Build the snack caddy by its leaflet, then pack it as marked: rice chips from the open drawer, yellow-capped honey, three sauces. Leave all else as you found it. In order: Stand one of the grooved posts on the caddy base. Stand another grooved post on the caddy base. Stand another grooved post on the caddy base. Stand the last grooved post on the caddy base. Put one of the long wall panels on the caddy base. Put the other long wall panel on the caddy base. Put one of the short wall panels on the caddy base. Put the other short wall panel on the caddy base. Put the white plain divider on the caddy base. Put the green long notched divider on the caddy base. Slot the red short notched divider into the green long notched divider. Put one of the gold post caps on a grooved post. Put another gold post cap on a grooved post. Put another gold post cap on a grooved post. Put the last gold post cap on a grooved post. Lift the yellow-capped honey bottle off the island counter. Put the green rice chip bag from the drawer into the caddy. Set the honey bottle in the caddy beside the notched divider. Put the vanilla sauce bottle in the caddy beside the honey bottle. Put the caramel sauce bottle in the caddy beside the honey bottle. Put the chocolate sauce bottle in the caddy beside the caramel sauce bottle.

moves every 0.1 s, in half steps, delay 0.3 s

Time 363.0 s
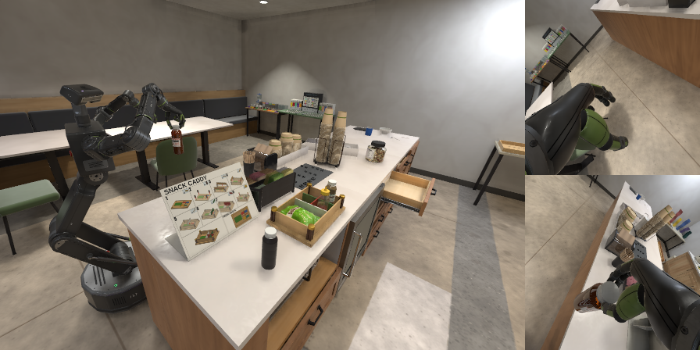C526 R376577564500600500575500566034t515521624i523571626m507569625r490543556l478542551e361573486 L281597674500600500424500435071t515496625i524410626m507410625r490459566l478461559e197585673

B497499501
hold
hold
B499499501
B497498502
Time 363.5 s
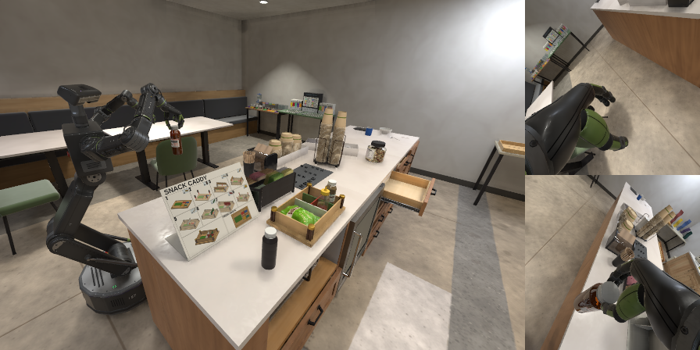C526 R375577563500600500575500566034t515521624i523571626m507569625r490543556l478542551e361573485 L279597672500600500425500434071t515496625i524410626m507410625r490459566l478461559e196585671

B495498502
B494497502
B494497502
B493496503
B492496503
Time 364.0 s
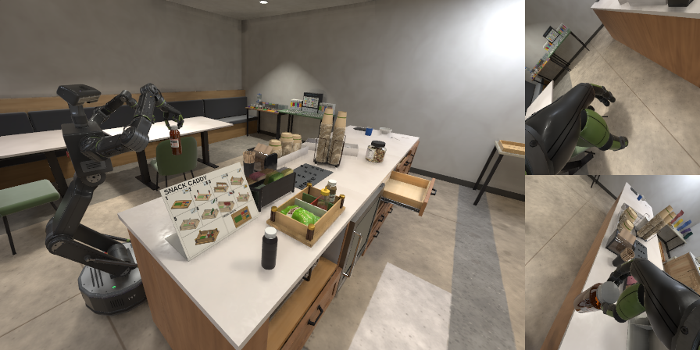C526 R374577562500600500574500567034t515521624i523571626m507569625r490543556l478542551e360573483 L278597671500600500425500434071t515496625i524410626m507410625r490459566l478461559e194585668

B491495504
B491495504
B491495504
B491496503
B491496503
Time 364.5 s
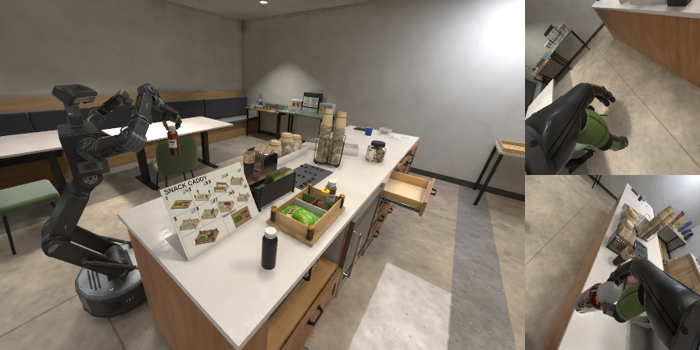C526 R372577559500600500573500568034t515521624i523571626m507569625r490543556l478542551e359573480 L274597666500600500426500433071t515496625i524410626m507410625r490459566l478461559e191585663

B492496503
B493496503
B494497503
B495498502
B497498501
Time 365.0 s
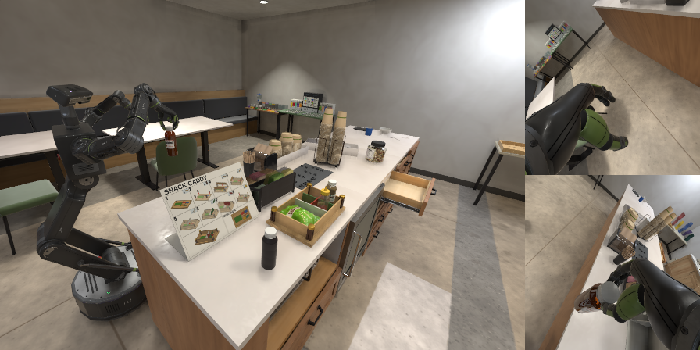C526 R370577556500600500573500569034t515521624i523571626m507569625r490543556l478542551e358573477 L271597662500600500427500432071t515496625i524410626m507410625r490459566l478461559e188585658

B498499501
hold
B499499500
B498499501
B497498502
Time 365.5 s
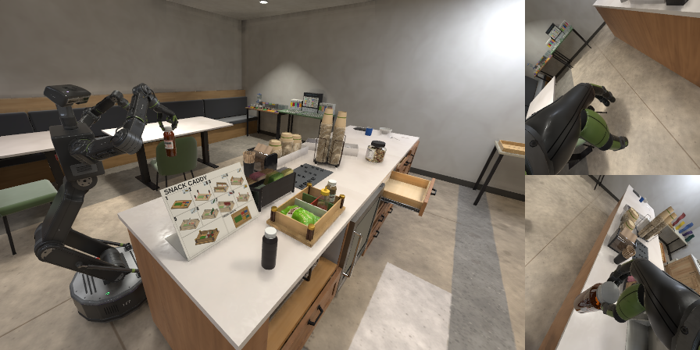C526 R369577555500600500572500569034t515521624i523571626m507569625r490543556l478542551e358573476 L270597660500600500427500432071t515496625i524410626m507410625r490459566l478461559e186585656

B495497502
B494497502
B493497503
B492496503
B491495503
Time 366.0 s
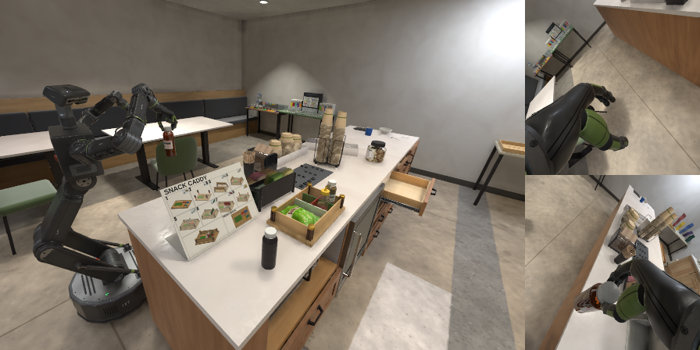C526 R368577553500600500572500570034t515521624i523571626m507569625r490543556l478542551e357573474 L268597658500600500428500431071t515496625i524410626m507410625r490459566l478461559e185585653

B491495503
B491496504
B491496504
B492495504
B492495503
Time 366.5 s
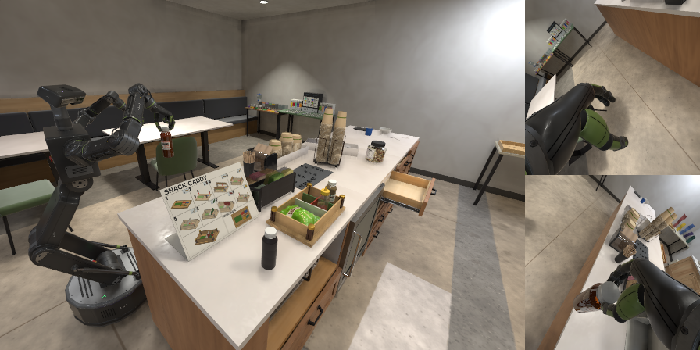C526 R366577549500600500571500570034t515521624i523571626m507569625r490543556l478542551e356573470 L264597653500600500429500430071t515496625i524410626m507410625r490459566l478461559e181585647

B492496503
B493497502
B495498502
B496498502
hold
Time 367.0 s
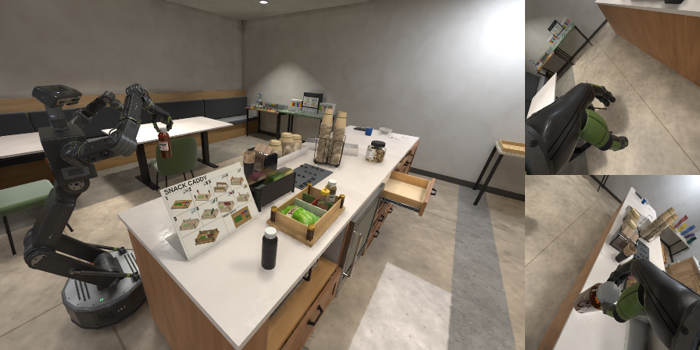C526 R364577546500600500570500571034t515521624i523571626m507569625r490543556l478542551e356573467 L262597649500600500429500429071t515496625i524410626m507410625r490459566l478461559e179585642

B499499501
hold
B498499500
B497499501
B496498502
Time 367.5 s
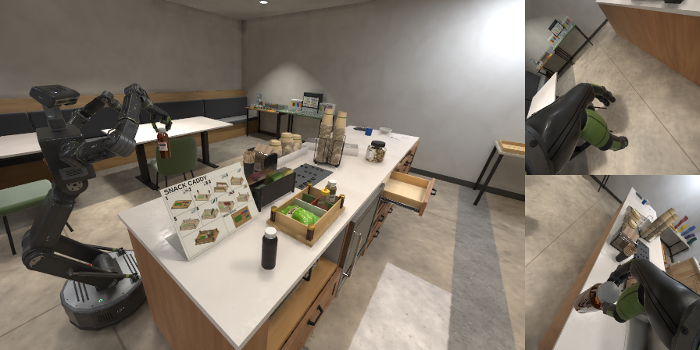C526 R364577546500600500570500572034t515521624i523571626m507569625r490543556l478542551e356573467 L261597648500600500430500429071t515496625i524410625m507410625r490459566l478461559e178585640

B494497502
B493496502
Rt504535488i498480494m498484494 B493496503
B492496504
B491496504
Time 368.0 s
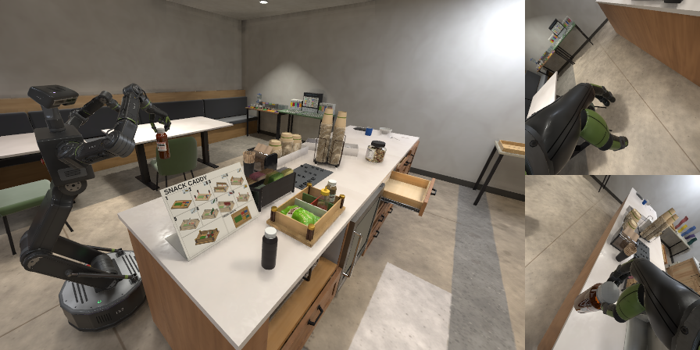C526 R363577544500600500569500572034t515521624i523571626m507569625r490543556l478542551e355573464 L259597645500600500430500429071t515496625i524410626m507410625r490459566l478461559e176585637

B491495503
B491495503
B491496504
B492496504
B492496503
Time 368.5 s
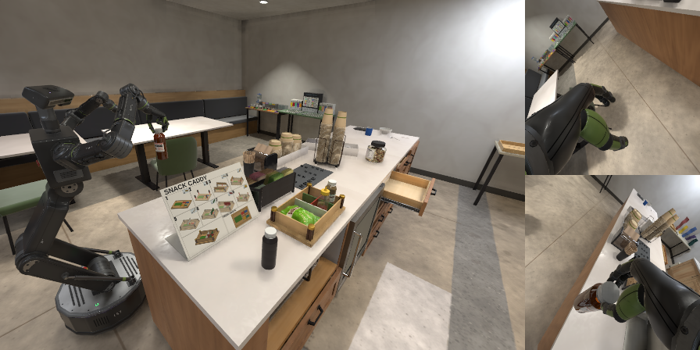C526 R361577540500600500568500573034t515521624i523571626m505568625r490543556l478542551e354573461 L256597640500600500431500428071t515496625i524410626m507410625r490459566l478461559e173585631

B493496503
B494497502
B495497502
B496498501
hold
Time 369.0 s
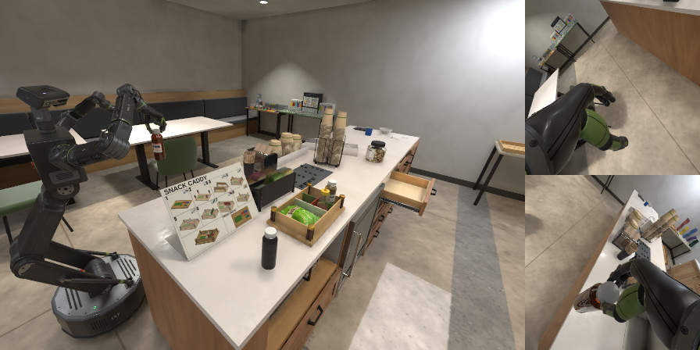C526 R359577537500600500568500574034t515521624i523571626m505568625r490543556l478542551e353573458 L253597636500600500432500427071t515496625i524410626m507410625r490459566l478461559e170585626

hold
B499500501
B498499502
B497498502
B495497502
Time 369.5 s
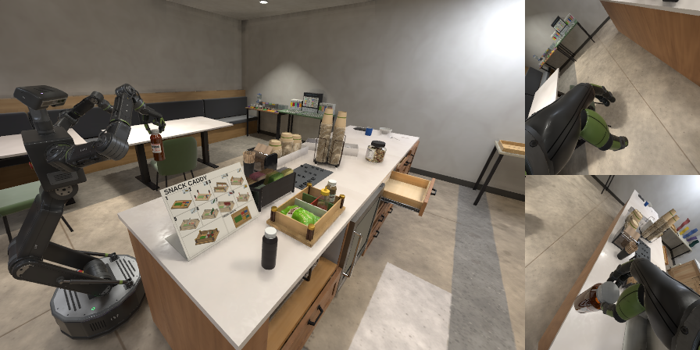C526 R359577537500600500567500574034t515521624i523571626m505568625r490543556l478542551e353573457 L252597636500600500432500427071t515496625i524410626m507410625r490459566l478461559e170585625

B494497502
B493496502
B492496503
Rt502535488m501485494 B491496504
B491496504
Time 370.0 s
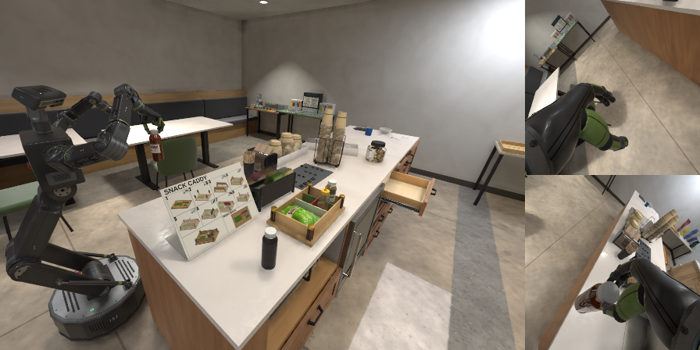C526 R358577535500600500567500574034t515521624i523571626m505568625r490543556l478542551e353573455 L251597632500600500433500426071t515496625i524410626m507410625r490459566l478461559e168585621

B491495503
B491495503
B491495504
B492496504
B493496503
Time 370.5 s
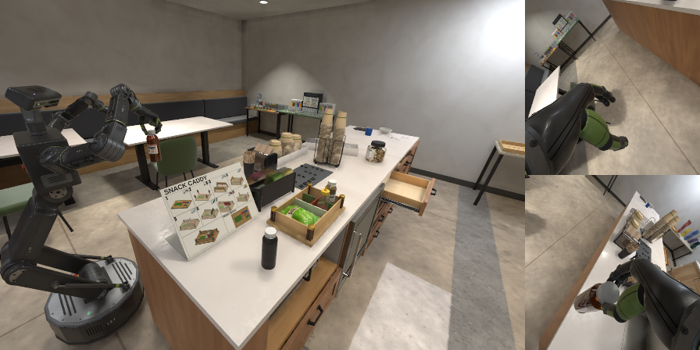C526 R356577531500600500566500575034t514521624i524571626m506569625r490543556l478542551e352573451 L247597627500600500434500425071t515496625i524410626m507410625r490459566l478461559e165585615

B494497502
B495497502
B496498502
B497499501
hold
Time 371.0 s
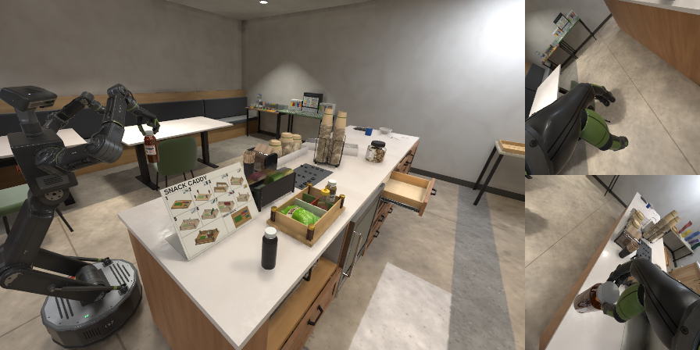C526 R355577528500600500565500576034t514521624i524571626m506569625r490543556l478542551e352573449 L245597623500600500435500424071t515496625i524410626m507410625r490459566l478461559e163585610

B499499500
B498499501
B497498502
Rt504535488 B496498502
B495497502
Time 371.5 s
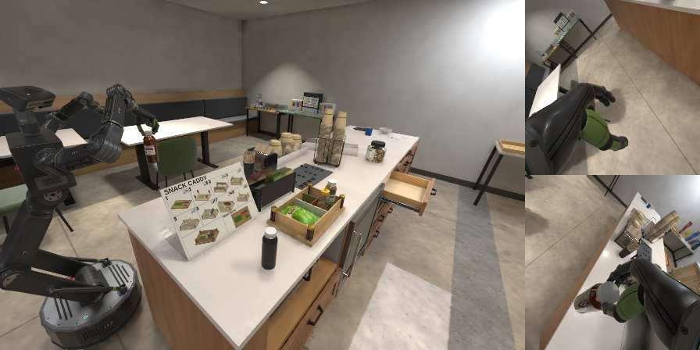C526 R354577528500600500565500576034t514521624i524571626m506569625r490543556l478542551e351573448 L244597622500600500435500424071t515496625i524410626m507410625r490459566l478461559e162585609

B493497502
B492496503
B492496504
B492495504
B491495503
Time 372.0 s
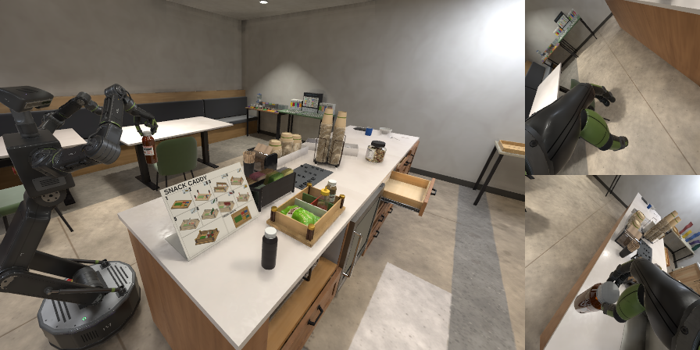C526 R353577525500600500564500577034t515521624i524571626m506569625r490543556l478542551e351573445 L242597619500600500435500424071t515496625i524410626m507410625r490459566l478461559e160585605

B491495503
B491496504
B491496504
B492496503
B493496502
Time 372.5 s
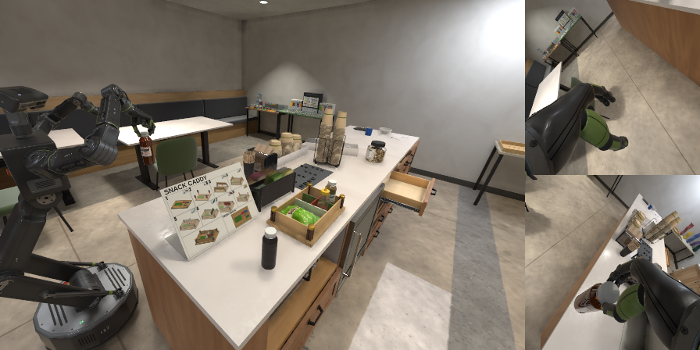C526 R352577522500600500563500578034t515521624i524571626m506569625r490543556l478542551e351573442 L240597614500600500436500423071t515496625i524410626m507410625r490459566l478461559e157585599

B494497502
B496498502
B497498502
hold
hold
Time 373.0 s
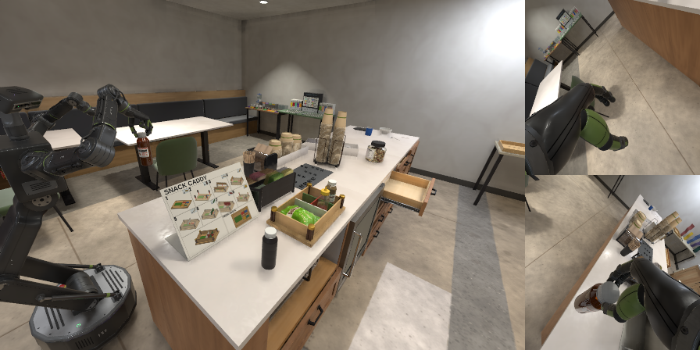C526 R350577519500600500562500578034t515521624i524571626m506569625r490543556l478542551e350573439 L237597610500600500437500422071t515496625i524410626m507410625r490459566l478461559e155585594

B499500500
Rt505535488i497479494 B497499501
B496498502
B495497502
B494497502
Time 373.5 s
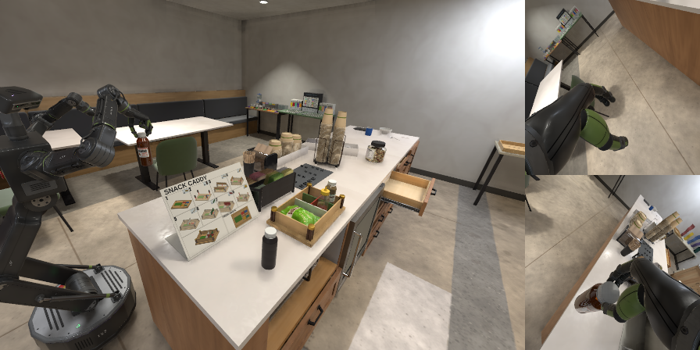C526 R350577519500600500562500578034t515521624i524571626m506569625r490543556l478542551e350573438 L237597609500600500437500422071t515496625i524410626m507410625r490459566l478461559e155585593

B493497503
B492496503
B491495503
B491495504
B491495504
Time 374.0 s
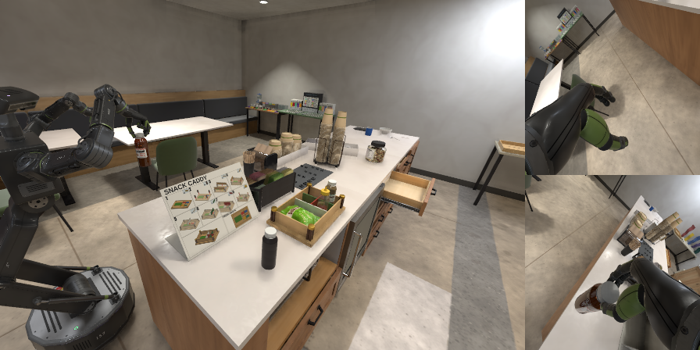C526 R349577515500600500561500579034t516521624i523571626m506569625r490543556l478542551e350573436 L234597605500600500438500421071t515496625i524410626m507410625r490459566l478461559e153585588

B491496504
B492496503
B492496503
Rt502535488 B493496503
B494497503
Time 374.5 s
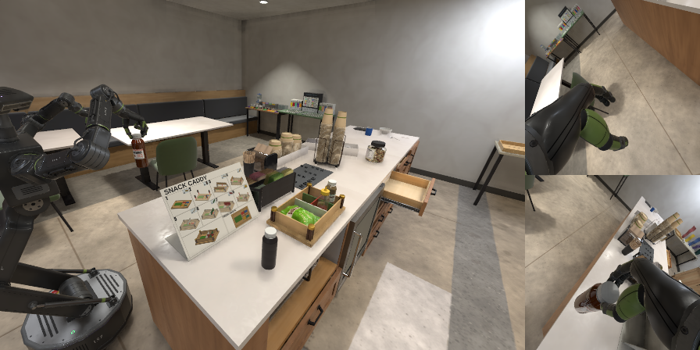C526 R347577512500600500560500580034t516521624i523571626m506569625r490543556l478542551e349573432 L232597599500600500439500420071t515496625i524410625m507410625r490459566l478461559e150585582

B495497502
B495498501
B497498501
hold
hold
